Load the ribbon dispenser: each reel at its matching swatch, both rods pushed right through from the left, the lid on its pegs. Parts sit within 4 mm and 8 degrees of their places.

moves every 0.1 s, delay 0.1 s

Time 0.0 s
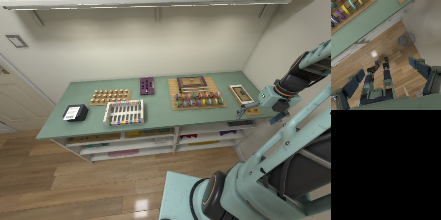C551 R604615328500600501598500480138e554502271

hold
B504501505
B516505518
B530510535
B543514549
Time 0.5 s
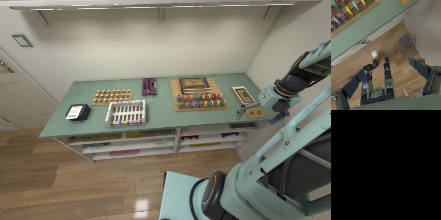C551 R604615328500600501598500480138e554502271

B550517558
B553518561
B550518558
B543515549
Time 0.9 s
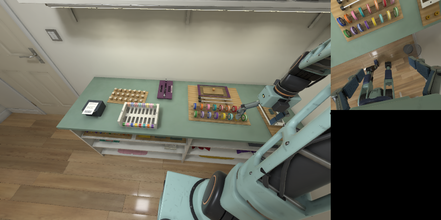C551 R604616328500600500598500480138e554502270

B532511537
B516505520
hold
hold
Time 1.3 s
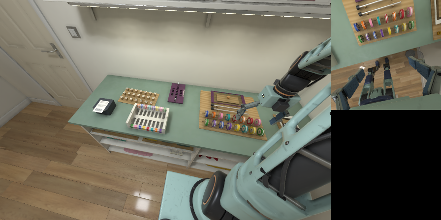C551 R604616328500600500598500480138e554502270

hold
hold
hold
hold
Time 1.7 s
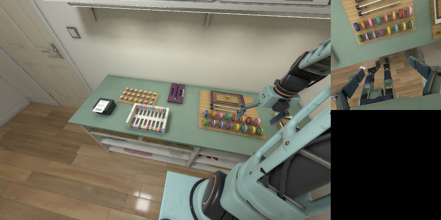C551 R604615328500600501598500480138e554502271

R507510508500504500460
R514520517501509500460
R517525521501514501460
R517523520502518501460
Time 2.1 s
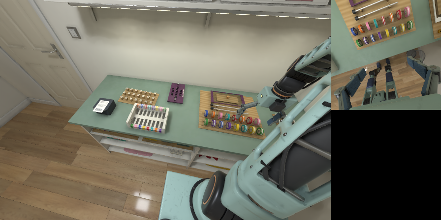C551 R609623334499600501595501468120e559505279

R515521518502519501460
R514520517502519500460
R513520516502519500500
R513518515502519500500
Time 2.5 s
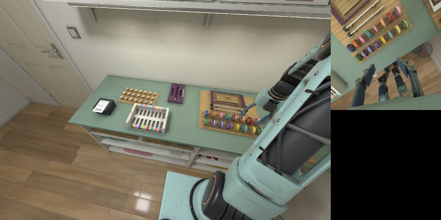C551 R615632342499600504581503442066e565511289

R513517515502519501500
R512517515502518501500
R512517514502518500500
R511517514502519500500
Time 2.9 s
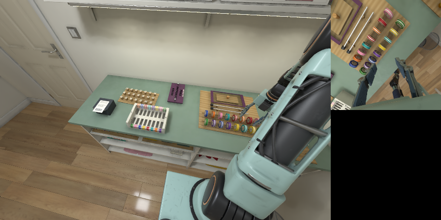C551 R621639348498600506561506421066e570518297

R511516514502519501500
R512516514502518500500
R513516514502518500500
R512516515502519501500
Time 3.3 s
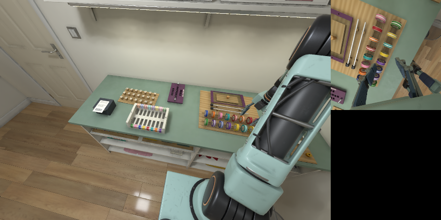C551 R626647355499600509536509407066e573524304

R513516516502519501500
R514516516502519500500
R514517518502519500500
R515517520502519500500
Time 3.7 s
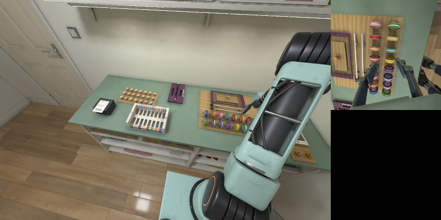C551 R632654363501599512507511401066e576533311

R518517521502518500500
R519517523502518501500
R518515522502514500500
R515512518501508500500
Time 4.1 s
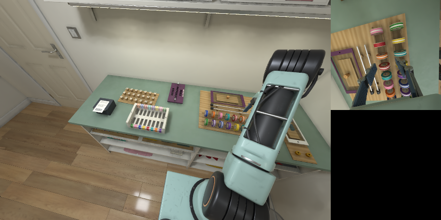C551 R639661372502599513482513403066e580545318

R507506510501503500500
hold
R500500500
hold
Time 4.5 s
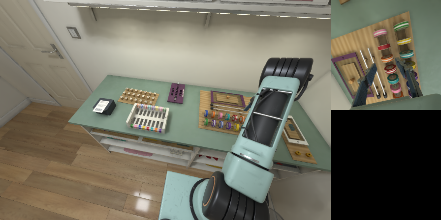C551 R641663375503599514479514403066e581548319

R500503500
R500514500
R501525499500499500500
R501527500
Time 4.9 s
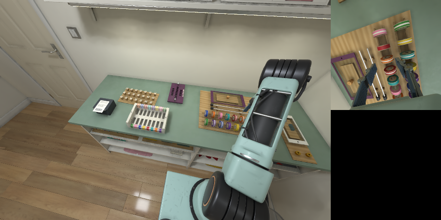C551 R642668375503599513480514403066e582552320

R500521500
R500512501
R500507500500500499460
R500502500500500499460
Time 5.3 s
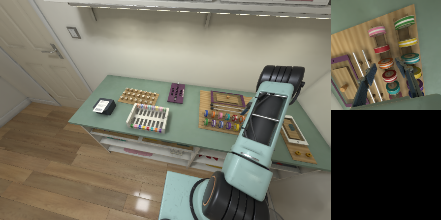C551 R642675375503599513480514403064e584555321

R499500500500500500460
R500499500501500500460
R500500500500500500490
R500500500500500500490
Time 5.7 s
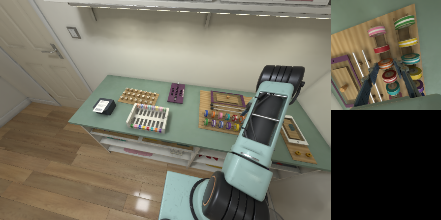C551 R642675375503599514480514403051e583555321

R500500501500500500490
hold
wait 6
R500500499
hold
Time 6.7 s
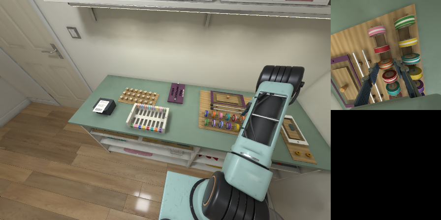C551 R642675375503599514480514403051e584555321

hold
hold
R500484500
R499468500
R492457500
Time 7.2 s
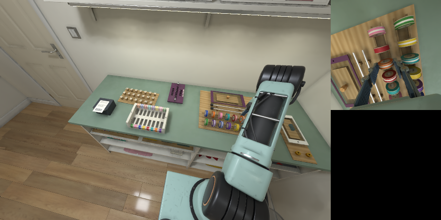C551 R642670375503599514480515403051e582551319

R483456501
R468465503
R454479504500500500500
R447491505
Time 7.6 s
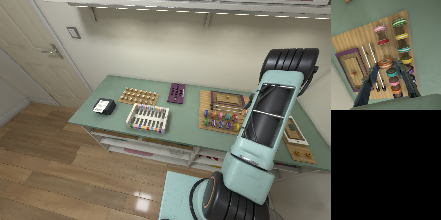C551 R631654376503599515480515403051e571537317

R447497505501500500500
R447500505
R446500505
R446500505501499500500
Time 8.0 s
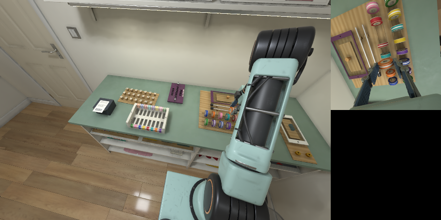C551 R607653377504599516480516403051e557529315

R447500505
R446500505501500501500
R446500505501500501500
R446500505501500500500
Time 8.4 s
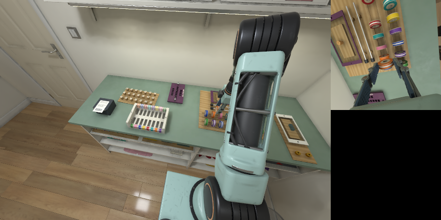C551 R584653379504598518480518404051e544524313

R446500504501500500500
R446500504502500500500
R445500505502499500500
R446500505
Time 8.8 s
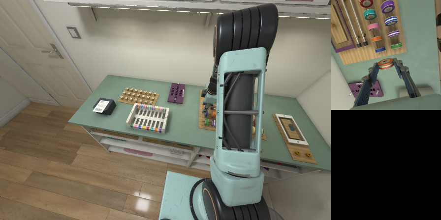C551 R560653381504598520481521404051e530522310

R446500505501500500500
R447500505502500500500
R446500505502499500500
R447500505502499500500
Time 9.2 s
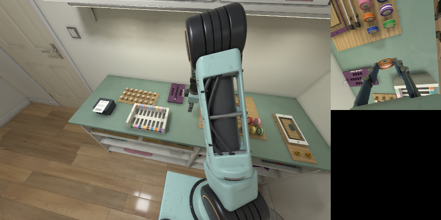C551 R535653383504597522481523405051e516523307

R447501505502500500500
R446501505502500499500
R447500505502500499500
R446500505502500500500
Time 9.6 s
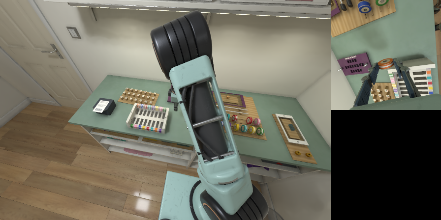C551 R512653384505597525482525405051e501526303

R446500505502500500500
R446500505502500500500
R447500505502499500500
R448500505
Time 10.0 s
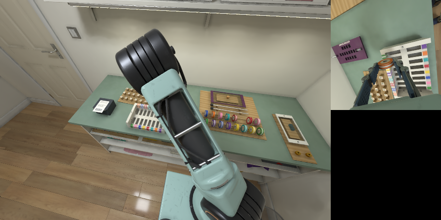C551 R488653386505596527482528406051e488532298

R446501505502500500500
R446502505
R446502505502499500500
R449503506
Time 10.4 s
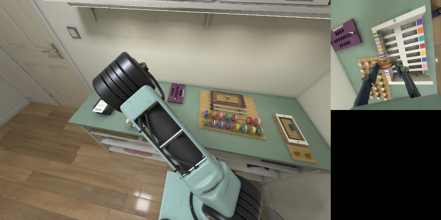C551 R464653388506596529482530406051e477542295

R454504505
R465505503501500501500
R474504502
R487502502
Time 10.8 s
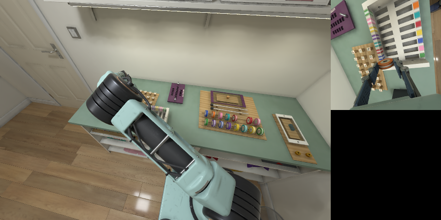C551 R446655389506595530482531407051e471551295

hold
hold
hold
R499502496
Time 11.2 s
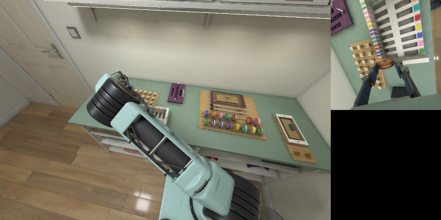C551 R444655390505595531482531407051e471552295

R498505493500499500500
R498509494
R499514498
R500521500
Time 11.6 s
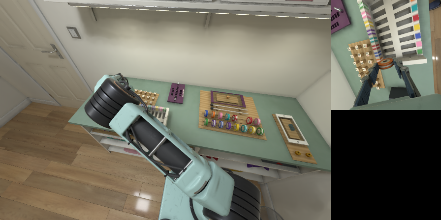C551 R443658388505595531483531406051e470553295

R500524500
R500518500
R500512500
R500506500
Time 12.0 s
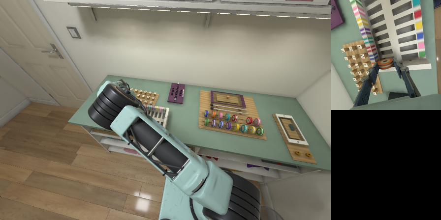C551 R443667388505595530483531406051e469557296

R500503500
hold
hold
hold
R500502500
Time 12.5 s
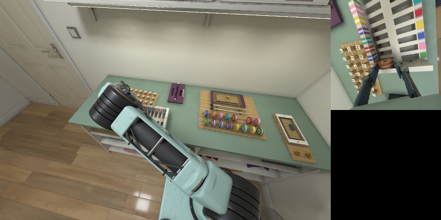C551 R443668388505595531483531406051e468558296

R500505500
R500507501
R500507501
R500506501
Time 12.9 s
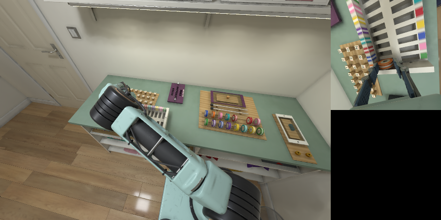C551 R443670388505595531483531406051e468560297

R500505501
R500505500
R501505500500500500510
R501502500500500500506
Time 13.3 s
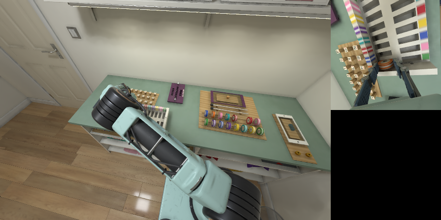C551 R443673388505595530483531406051e468561298

hold
hold
hold
hold
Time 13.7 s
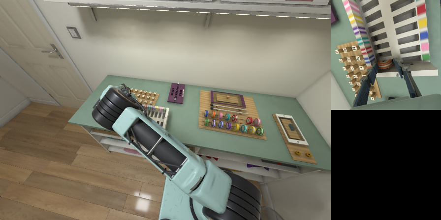C551 R443673388505595530483531406057e468561298

hold
R500484501
R501469500500500500509
R507458499
R517459497499500500500
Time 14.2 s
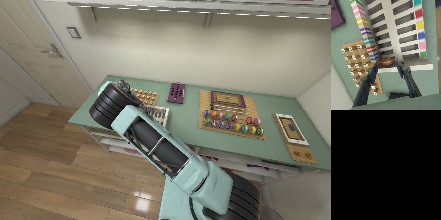C551 R444662388505595531483531406066e470553296

R532471494498500500500
R546487492498501500500
R551496492497501500500
R552499491497500500500e520479504
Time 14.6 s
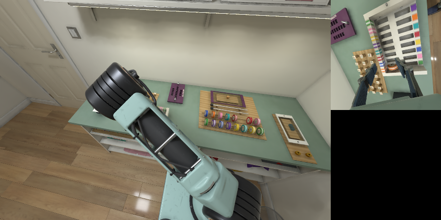C551 R462654385504596528482528406066e478539295

R553500491497500500500
R552500491496501500500
R552500491496501500500
R553501491496500500500
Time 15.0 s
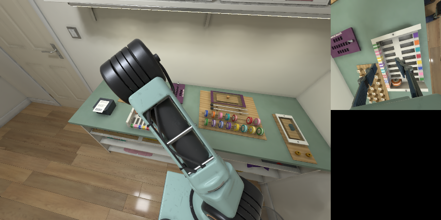C551 R486654382504597524482524405066e489531297

R552501491496500500500
R552500491496501500500
R552500491496501501500
R552501492496501501500
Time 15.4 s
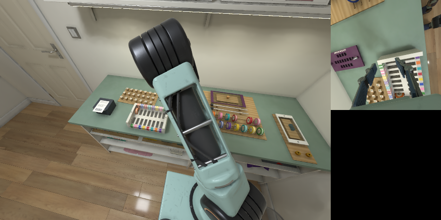C551 R509654378503598518481519404066e502525302

R552501492496500501500
R552501491496500500500
R552500491496501500500
R551500491496501500500
